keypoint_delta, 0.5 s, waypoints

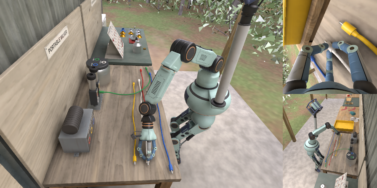R 95 765 433, 5 71 -70, -6 70 71, 14, tips 0 -13 145, 15 7 146, -15 7 146. Base. Camera 1607, 5 63 78, 100 -8 0

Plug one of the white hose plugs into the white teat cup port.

R501481501498510509499491489t500505498i486494493m514495493 B499500500
